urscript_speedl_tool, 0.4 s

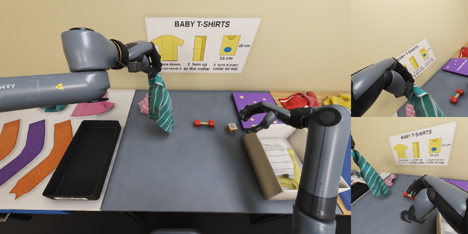R 256 425 346, -70 71 -6, -9 0 100, 50, tips 16 14 123, 27 80 124, 6 80 125, -16 80 121. L -66 266 433, 30 90 31, -32 41 -86, 0, tips 16 -46 120, 24 -57 124, 6 -58 124, -13 -52 121. Base. Head 0 49. Camera 658, 0 75 66, 100 0 0

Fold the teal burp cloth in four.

speedl(in_tool([0.000, 0.000, 0.000, 0.00, 0.00, 0.00]), a=5) # right
rq_move(123) # right
set_thumb([0.000, 0.000, 0.000]) # right
set_index([0.000, 0.000, 0.000]) # right
set_middle([0.000, 0.000, 0.000]) # right
set_ring([0.000, 0.000, 0.000]) # right
speedl(in_tool([0.000, 0.000, 0.000, 0.00, 0.00, 0.00]), a=5) # left
rq_move(255) # left
set_thumb([0.000, 0.000, 0.000]) # left
set_index([0.000, 0.000, 0.000]) # left
set_middle([0.000, 0.000, 0.000]) # left
set_ring([0.000, 0.000, 0.000]) # left
set_base([0.000, 0.000, 0.000])
set_head([0.00, 0.00])
